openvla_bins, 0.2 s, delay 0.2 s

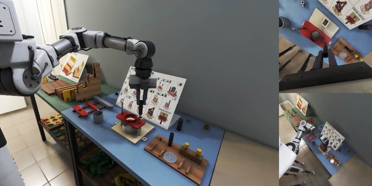R 8 40 587, -6 92 39, 98 -3 20, 17. Base. Camera 456, 6 -92 -38

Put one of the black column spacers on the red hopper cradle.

128 141 133 128 128 128 1 128 128 128
